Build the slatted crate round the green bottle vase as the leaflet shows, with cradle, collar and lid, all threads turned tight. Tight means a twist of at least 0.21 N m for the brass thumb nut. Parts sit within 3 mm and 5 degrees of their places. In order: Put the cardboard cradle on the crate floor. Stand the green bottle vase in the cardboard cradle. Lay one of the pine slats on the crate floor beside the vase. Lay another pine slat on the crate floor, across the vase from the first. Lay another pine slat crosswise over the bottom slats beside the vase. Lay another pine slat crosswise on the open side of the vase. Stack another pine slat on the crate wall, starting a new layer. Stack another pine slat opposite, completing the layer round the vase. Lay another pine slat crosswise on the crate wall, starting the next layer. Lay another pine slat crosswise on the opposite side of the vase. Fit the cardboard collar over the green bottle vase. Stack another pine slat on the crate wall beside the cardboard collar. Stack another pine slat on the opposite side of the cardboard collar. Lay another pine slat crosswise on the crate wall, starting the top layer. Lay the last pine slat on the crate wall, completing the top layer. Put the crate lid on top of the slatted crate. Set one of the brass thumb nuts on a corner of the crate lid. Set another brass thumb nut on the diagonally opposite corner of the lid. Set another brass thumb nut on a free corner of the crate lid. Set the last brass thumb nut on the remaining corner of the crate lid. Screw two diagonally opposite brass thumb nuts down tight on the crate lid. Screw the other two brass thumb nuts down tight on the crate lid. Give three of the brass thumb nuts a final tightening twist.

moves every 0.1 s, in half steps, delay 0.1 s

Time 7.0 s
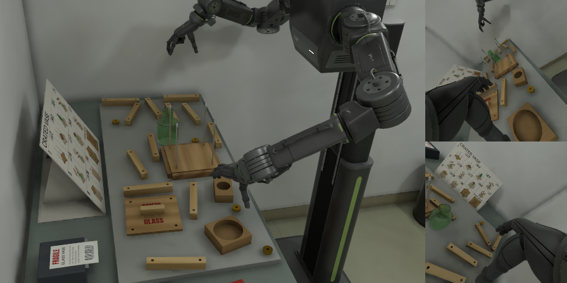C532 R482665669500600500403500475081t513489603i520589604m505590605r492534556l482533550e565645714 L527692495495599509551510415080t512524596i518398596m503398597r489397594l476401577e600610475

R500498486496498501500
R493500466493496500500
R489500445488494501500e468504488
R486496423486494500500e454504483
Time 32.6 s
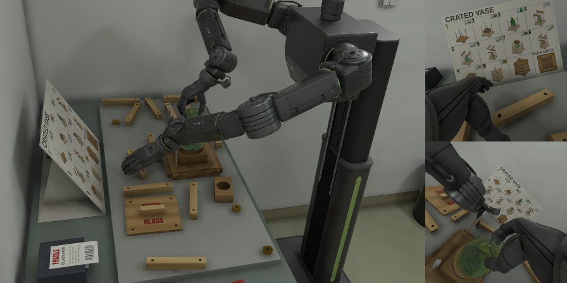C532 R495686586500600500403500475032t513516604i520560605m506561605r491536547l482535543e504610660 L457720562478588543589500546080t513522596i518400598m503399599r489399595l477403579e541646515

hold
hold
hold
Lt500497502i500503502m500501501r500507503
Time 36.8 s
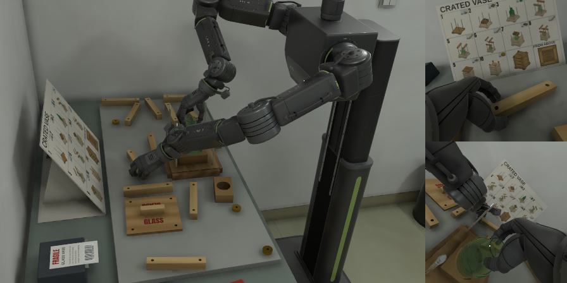C532 R494693586499600502403500474032t513516604i520560605m506562605r491536547l482535543e503614657 L457728563478588543589500546036t513485604i520437605m505436605r492466556l482467550e542652518

Rt502520495i499490498m499489496
hold
R504500502t502515497i499493499m499492497 Lt500497500i500503500m500503500
Rt500505499i499498499m500497499 Lt500495500i500505500m500505500
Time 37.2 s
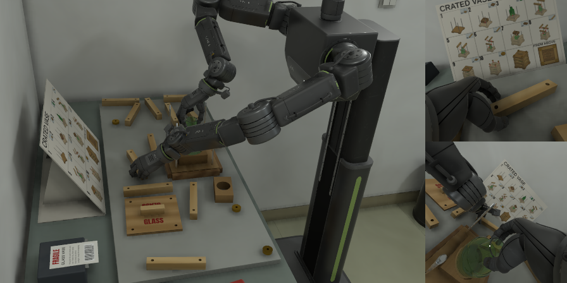C532 R494693586499600502403500474032t514516604i521560605m505561605r491536547l482535543e503614657 L457728563478588543589500546036t513485604i520437605m505436605r492466556l482467550e542652518

Rt499500500i500501500m501501500 Li500505500m500505500
Rt499499500i500501500m501501500 Lt500496500i500505500m500505500
Rt499498500i500501500m500502500 Lt500497500i500505500m500505500
Rt500498500i500502500m500502500 Lt500497500i500505500m500505500
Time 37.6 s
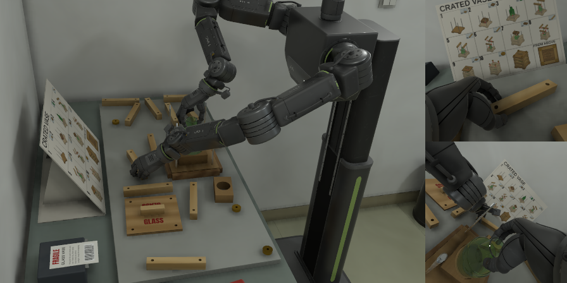C532 R494693586499600502403500474036t513514604i520562605m506563605r491536547l482535543e503614657 L457728563478588543589500546024t513480604i520443605m505443605r492466556l482467550e542652518

Rt500495500i500506500m500506500r500499501l500499501 Lt500497500i500505500m500505500
Rt500493500i500509500m500508500r500498503l500500502 Lt500496500i500505500m500505500
Rm500506500r500499505l500499503 Lt500498499i500502499m500501499
Rt499497500l501498505 Lt501490498i499504499m500503498r500500498l501500498
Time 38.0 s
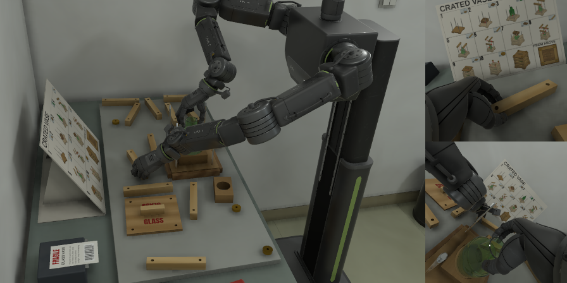C532 R494694586499600502403500474049t513508605i520570605m505570605r491534549l482535544e503614657 L457728563478588543589500546019t513479605i520447606m505447606r492466556l482467550e542652518

Rr500500502 Lt501483495i498507497m500506496
Rr500500502l500500502 Lt501482495m499508497r500500497
R500496500l500500502 Lt501482495i499510497m499509497l501500498
R502482499r500500502 Lt502483495r500500498
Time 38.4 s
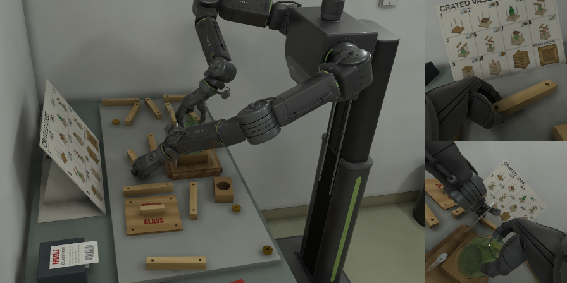C532 R494694586499600502403500474053t512507604i520572605m505572605r491534553l482533548e503614657 L457728563478588543589500546017t512477604i519447605m505447605r492466553l483467548e542652518

R501464502 L503494501r500500498l500500498e495492503
R499436503r500500502e510452515 L503480501r500500498l500500498e494482499
R495416511499500498500e517434525 L504458502e495470489
R475414534494500499500e522438557 L508428502i498509497r500500498l500500498e496450473
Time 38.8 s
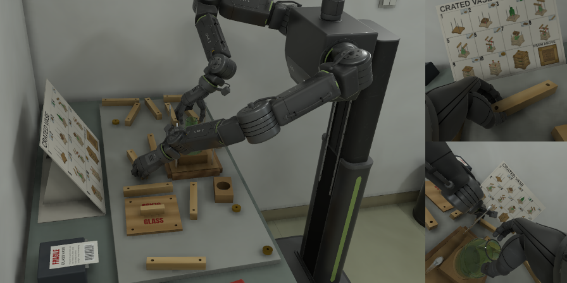C532 R494688586499600502403500474053t512507604i520572605m505572605r491534555l482533550e505609659 L457727563478588543589500546017t513477604i520448605m505448605r492467551l482467546e541650518

R454428563492500498500e528458594 L513400501501502502500e500434464
R435454589491500497500e531486619 L519380504501504502500e504420456
R423476604488500496500e537506628 L525370507503506501500r500499498l500499499e510414454
R418496610488500496500e540520625 L527364508502506499500e512410458
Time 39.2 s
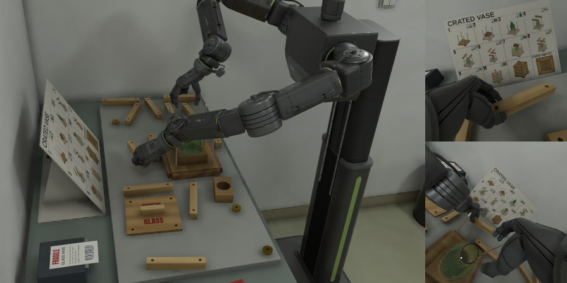C532 R487677595501600498403500474053t512507604i520572605m505572605r491534555l482533550e509604675 L458712563477587543589500546017t513477604i520448605m505448605r492467549l482467544e542639511

R418508610489500498500e541528613 L529364507502508499500e516410460
R420524606489500498500e539544599 L531362506502508499500e520410465
R425542603489500498500e535554583 L532366505503508501500e522414468
R429562595489502498500e530572572 L538380506503508501500r499499499l500499499
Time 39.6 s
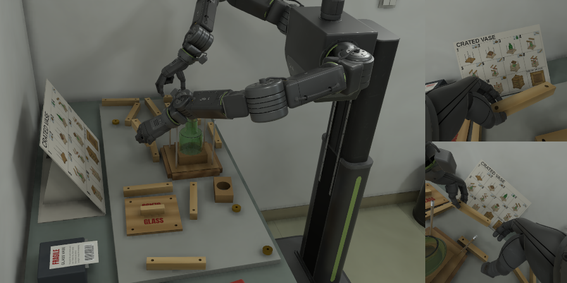C532 R474679612503600492403501474053t512507604i520572605m505572605r491534555l482533550e515609692 L462691564479587545590500543017t513477604i520448605m505448605r492466548l482466544e545625505

R433578590490502500500 L540400509503510501500
R438588583490502500500 L536424507
R444588577493500500500 L531446506502508499500
R455576565493500500500 L521468502
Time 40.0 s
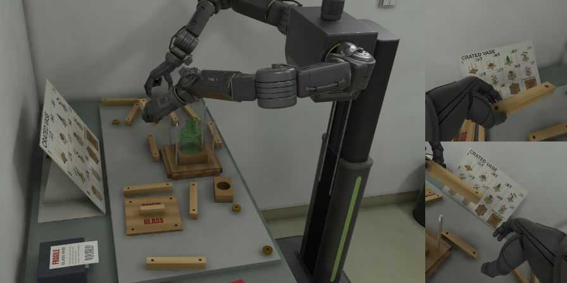C532 R463691626504599486403501474053t512507604i520572605m505572605r491534555l482533550e519619699 L468676565480586546592500539017t513477604i520448605m505448605r491465547l482465543e549617501

R465560551
R479536529
R490518514
hold
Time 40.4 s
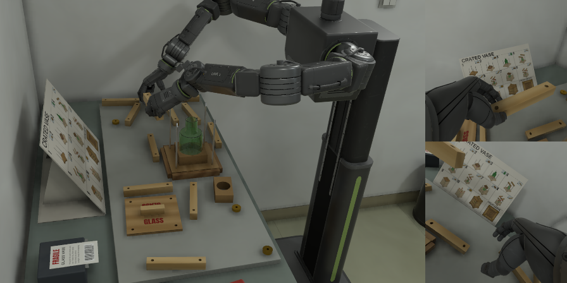C532 R457700633505599483403500474053t512507604i520572605m505572605r491534555l482533550e519623700 L469673566482586547593499537017t513477604i520448605m505448605r491465547l482465543e549615500

hold
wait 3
R503498498 L503498501501500502500
R505498497
hold
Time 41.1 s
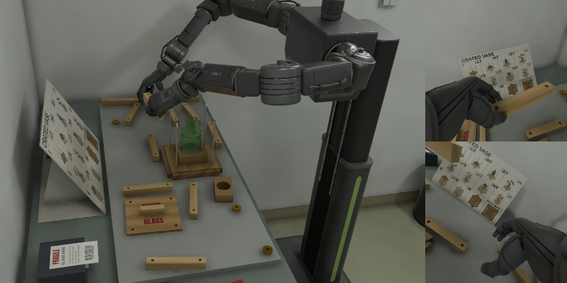C532 R457700634504599484403500474053t512507604i520572605m505572605r491534555l482533550e519623700 L469673566482586547593500537017t513477604i520448605m505448605r491465547l482465543e549616500

Lt501482495m500508497r500499499
L503498498
R502498499
hold
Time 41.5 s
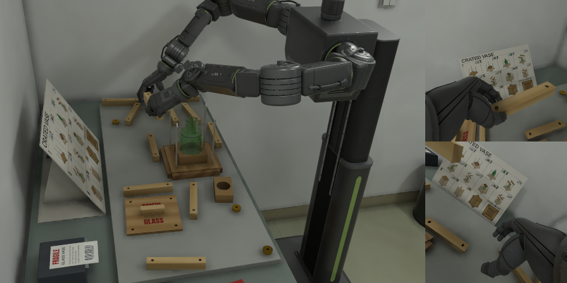C532 R457700633504599484403500474053t512507604i520572605m505572605r491534555l482533550e519623700 L469673566481586547593500537017t512477604i520448605m505448605r491464547l482465543e550616500

hold
L518498502500504500500
L536498507500510500500
L562498513502518499500
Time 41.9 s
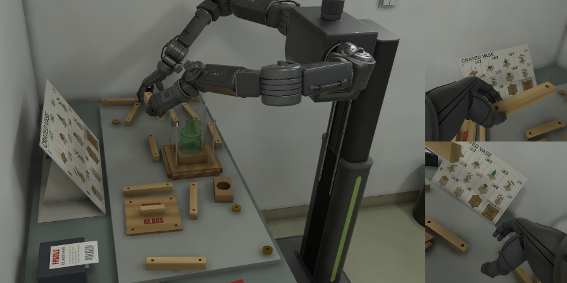C532 R457700633504599484403500474053t512507604i520572605m505572605r491534555l482533550e519623700 L471673566482586547593500536017t512477604i520448605m505448605r491464547l482465543e550616499

L578502515502522499500e528494474
L571514512502520499500e525502476
L552526508501514497500
L529526504
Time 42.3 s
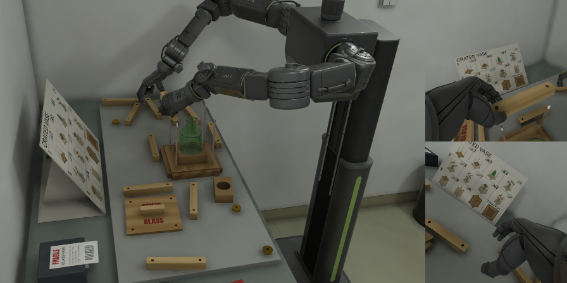C532 R457700633504599484403500474053t512507604i520572605m505572605r491534555l482533550e519624700 L482675568487586549597499526017t512477604i520448605m505447605r491464547l482465543e554616495

hold
L507506500500502500500
hold
hold
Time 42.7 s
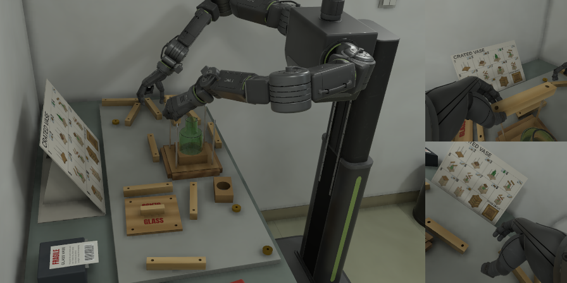C532 R457700633504599484403500474053t512507604i520572605m505572605r491534555l482533550e519624700 L483677568489586549597499524017t512477604i520448605m505447605r491464547l482465543e555617494

hold
L503498501
L504500502
L504504502
L506510501
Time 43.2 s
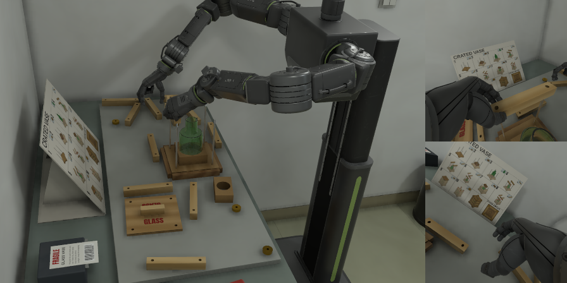C532 R457700633504599484403500474053t512507604i520572605m505572605r491534555l482533550e519624700 L483677569489586549597499524017t512477604i520448605m505447605r491464547l482465543e555617494

L504518499
L504524499
L502520499
hold
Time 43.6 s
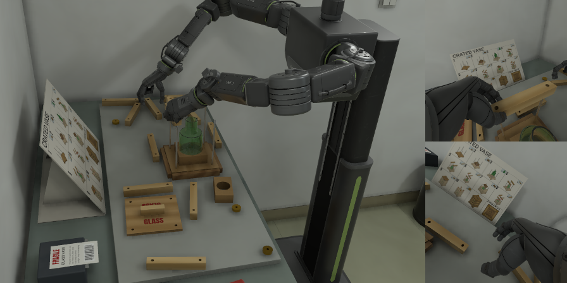C532 R457700633504599484403500474053t512507604i520572605m505572605r491534555l482533550e519624700 L484680569489586549597499524017t512477604i520447605m505447605r491464547l482465543e554620495

hold
hold
hold
L503512498501498502500
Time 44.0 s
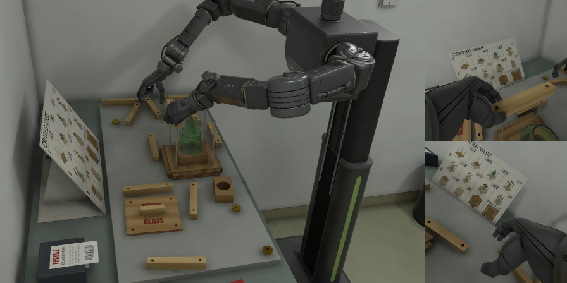C532 R457700633504599484403500474053t512507604i520572605m505572605r491534555l482533550e519624700 L483681569489586549597499524017t512477604i520448605m505447605r491464547l482465543e554620495

L503530498
L503556498
L502578499e490552510
L502596499e489564512
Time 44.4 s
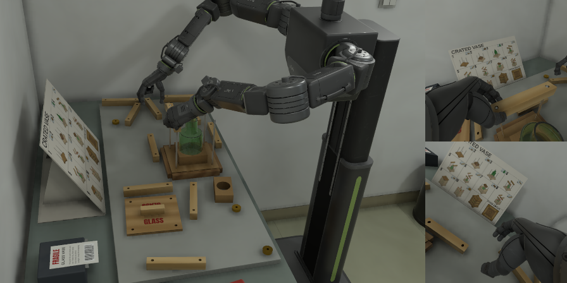C532 R457700633504599484403500474053t512507604i520572605m505572605r491534555l482533550e519624700 L483688569488586550597499525017t512477604i520448605m505447605r491464547l482465543e554625495

L502608499e490574517
L504614499e494580516
L504616499e496582519
L504612499e499578520
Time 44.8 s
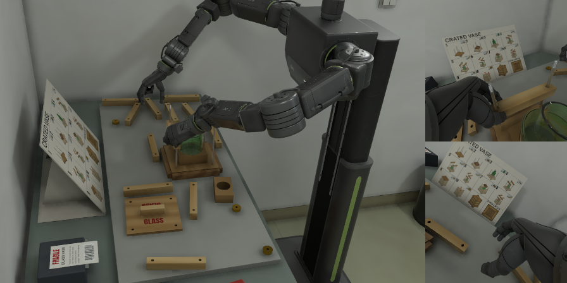C532 R457700633504599484403500474053t512507604i520572605m505572605r491534555l482533550e519623700 L483705569488586550597499525017t512477604i520448605m505448605r491464547l482465543e552637497

L504602499
L504582499501498502500
L503560498
L503536498
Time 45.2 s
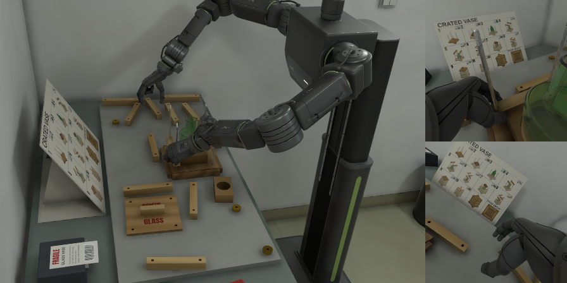C532 R457700633504599484403500474053t512507604i520572605m505572605r491534555l482533550e519623700 L483720569488586550597499525017t512477604i520448605m505448605r491464547l482465543e553647500

hold
L504506499501500502500
hold
hold
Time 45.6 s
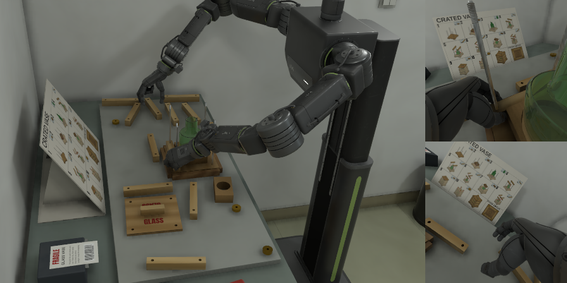C532 R457700633504599484403500474053t512507604i520572605m505572605r491534555l482533550e519623700 L483722569487585550597499526017t512477604i520448605m505448605r491464547l482465543e554649500

hold
hold
Re502520503 Le500500500
R503498498e511544512 Le500500500
Re517562518
